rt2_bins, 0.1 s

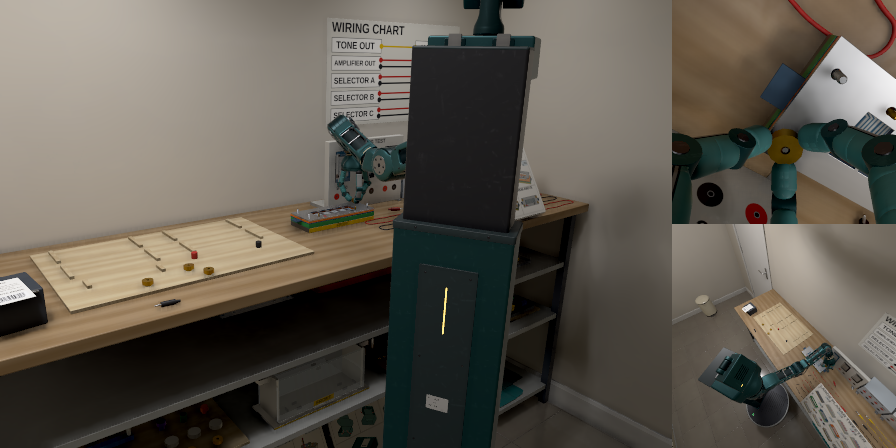R 448 449 59, 0 0 -100, -91 41 0, 21, tips 0 -19 150, 18 10 151, -15 9 151. Base. Camera -1172 -204 503, 87 39 -29, 41 -91 2

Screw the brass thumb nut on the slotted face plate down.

0 128 128 128 128 128 171 217 128 127 129 129 128 129 127 129 129 128 128 128
